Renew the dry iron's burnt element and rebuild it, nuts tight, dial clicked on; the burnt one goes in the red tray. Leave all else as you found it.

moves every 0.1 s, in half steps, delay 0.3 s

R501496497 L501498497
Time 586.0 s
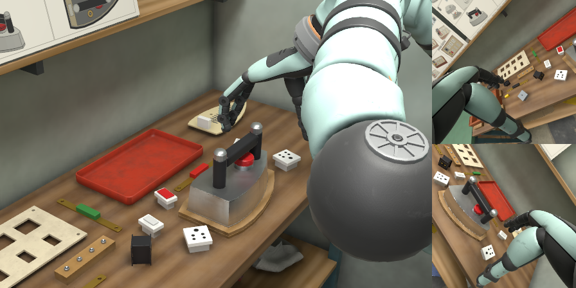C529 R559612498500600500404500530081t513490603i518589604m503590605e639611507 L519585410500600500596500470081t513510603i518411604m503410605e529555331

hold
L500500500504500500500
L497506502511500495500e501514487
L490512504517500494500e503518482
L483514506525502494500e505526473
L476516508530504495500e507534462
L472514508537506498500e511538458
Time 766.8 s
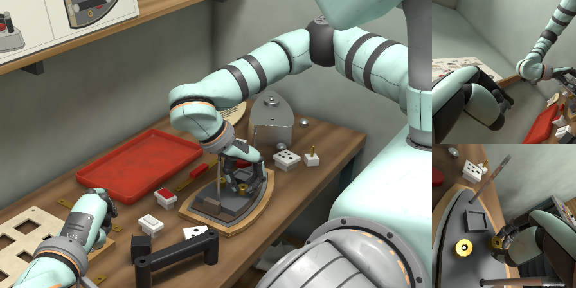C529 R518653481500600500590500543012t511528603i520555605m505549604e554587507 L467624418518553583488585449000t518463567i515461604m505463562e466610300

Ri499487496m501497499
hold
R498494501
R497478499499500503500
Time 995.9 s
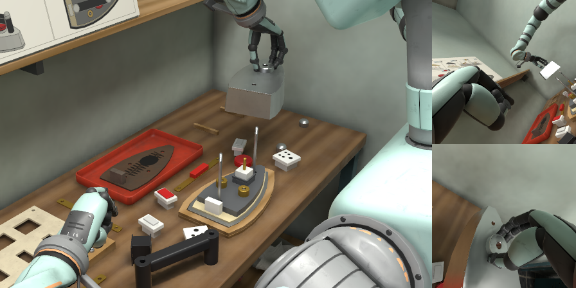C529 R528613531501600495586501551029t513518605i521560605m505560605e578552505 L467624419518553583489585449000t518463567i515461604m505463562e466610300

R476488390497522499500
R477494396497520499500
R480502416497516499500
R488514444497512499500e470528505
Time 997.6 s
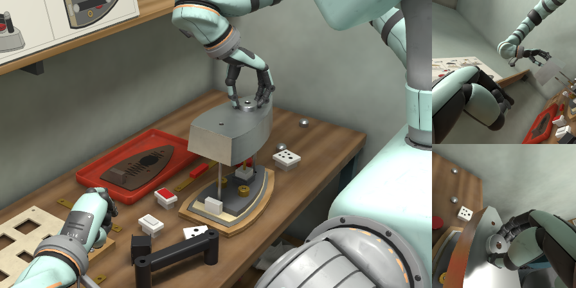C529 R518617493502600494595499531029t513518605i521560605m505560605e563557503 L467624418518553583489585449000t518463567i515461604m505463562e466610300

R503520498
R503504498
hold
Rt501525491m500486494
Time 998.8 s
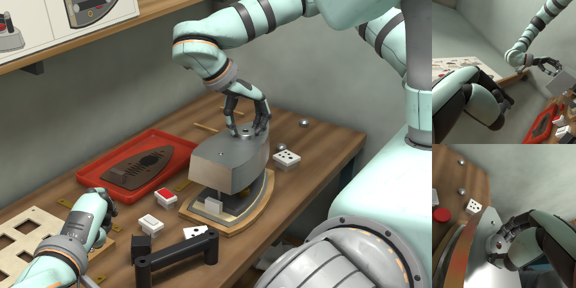C529 R518631493503600494595499531029t513518604i521560605m506560605e561565505 L467624418518553583489585449000t518463567i515461604m505463562e466610300

hold
R502508499500502500500
R502524499
R502534499502502499500
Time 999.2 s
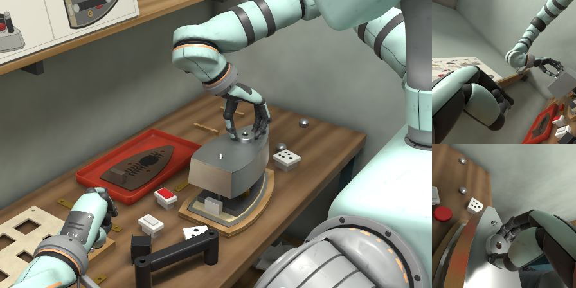C529 R518632493503600494595499531029t513518604i521560605m506560605e561565505 L467624418518553583489585449000t518463567i515461604m505463562e466610300

R503536501
R504536500
R503536498
R503530498
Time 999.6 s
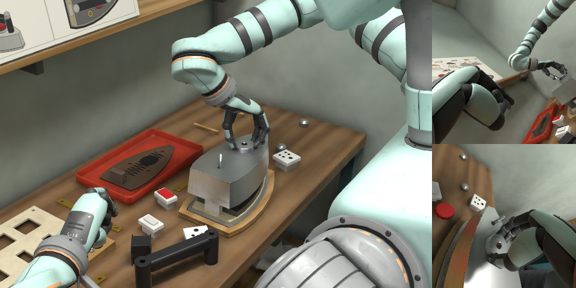C529 R518639493504600495596498529029t513518604i521560605m506560605e559570506 L467624418518553583489585449000t518463567i515461604m505463562e466610300

R502520499
R502508499
hold
hold
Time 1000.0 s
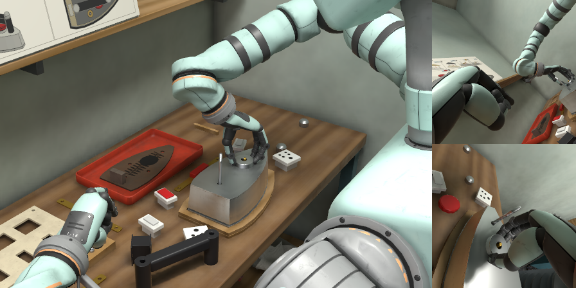C529 R518646493504600495596498529029t513518604i521560605m506560605e557575507 L467624418518553583489585449000t518463567i515461604m505463562e466610300

R503500501t501513497i499494499m499493497
Rt500501500i500500501m500499500
Rt500499500i500501500m500501500
Rt500499500i500502500m500502500
Rt500499500i500503500m500502500
Rt500498500i500503500m500503500
Rt500491500i500509500m500508500
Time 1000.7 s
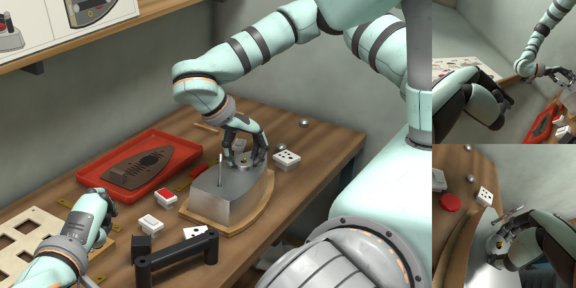C529 R518646493503600495596498529033t513516604i521562605m506562605e558575507 L467624418518553583489585449000t518463567i515461604m505463562e466610300

Rt500490500i499511500
Rt500489500i499511499
Rt500492500i498507499
Ri499501500
Rt501496500i500497500
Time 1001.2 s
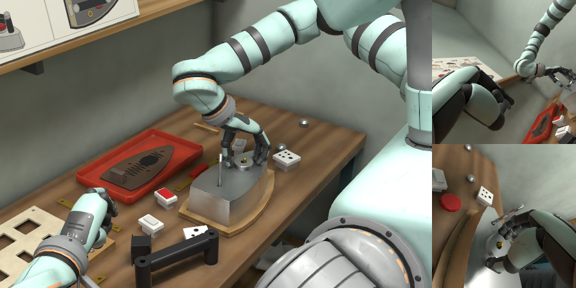C529 R518646493503600495596498529049t512510604i520572605m506570606e558575507 L467624418518553583489585449000t518463567i515461604m505463562e466610300

Ri501495501
Rt501499500
Ri500498500
Rt501503501m500498500
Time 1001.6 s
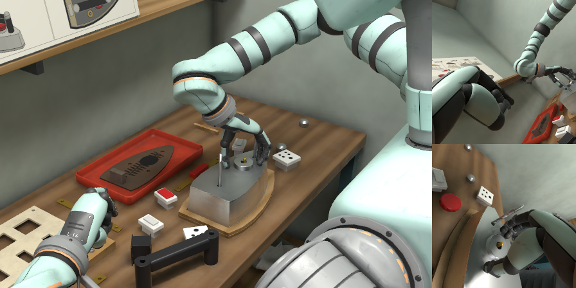C529 R518647493503600495596498529053t512505604i520571605m506570605e558575507 L467624418518553583489585449000t518463567i515461604m505463562e466610300

Rt501514500i499494500m500494499
R503498501t501513500
R503496501t500508500i500498500m500499500
R503494501t500497500i501503500m500504500
R503492501t499493500i501505500m500506501
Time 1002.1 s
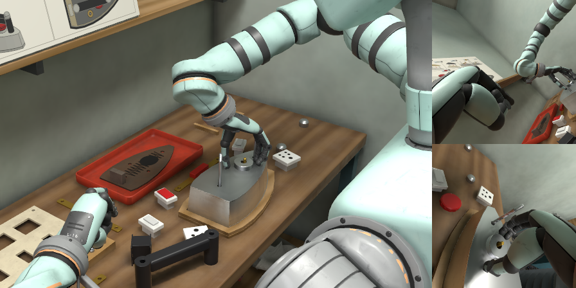C529 R518646493503600495596498529038t513515604i519566605m506565605e558575507 L467624418518553583489585449000t518463567i515461604m505463562e466610300

Rm500504500
R503492498t500496500
R502484499
R502474499
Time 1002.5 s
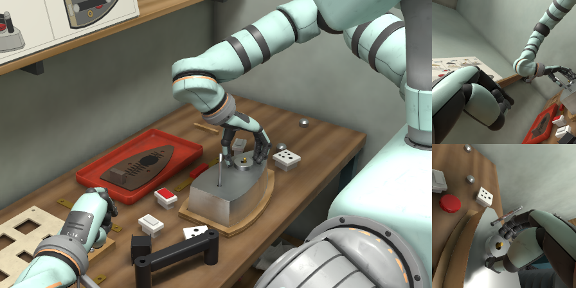C529 R518646493503600495596498529048t513510605i520570605m506570605e558574507 L467624418518553583489585449000t518463567i515461604m505463562e466610300

R503450501
R503418505500498500500
R505400516500494500500
R505400530501490502500
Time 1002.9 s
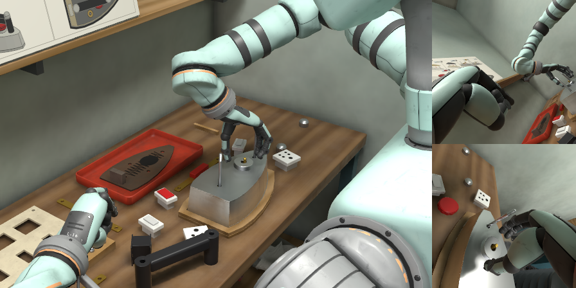C529 R518637493503600495596498529050t513508605i520570605m506571605e559570506 L467624418518553583489585449000t518463567i515461604m505463562e466610300

R505424549503484501500
R507462567504478502500
R508506580504474502500
R507548586505472504500e515534524
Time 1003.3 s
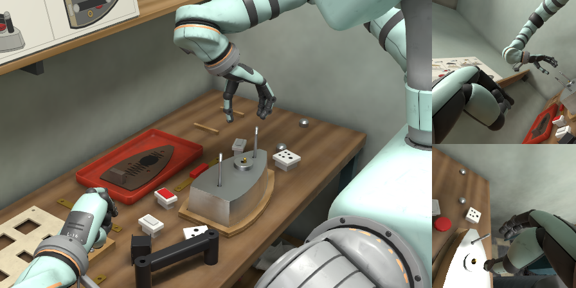C529 R518620500503600496593499537050t513508605i520570605m506571605e564556503 L467624418518553583489585449000t518463567i515461604m505463562e466610300

R506578574505476504500
R507600552504482502500
R504608533502488503500
R503608517502492503500
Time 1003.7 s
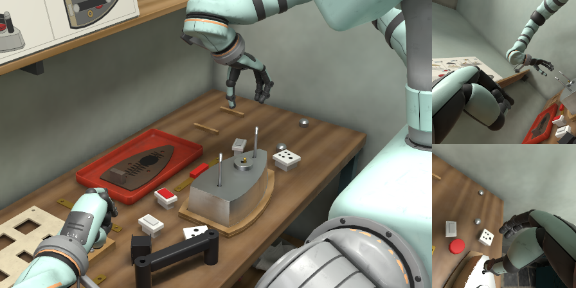C529 R519628517501600499585500553050t513508605i520570605m506571605e569560507 L467624418518553583489585449000t518463567i515461604m505463562e466610300

R503594508
R502570503
R504542500
R503516498
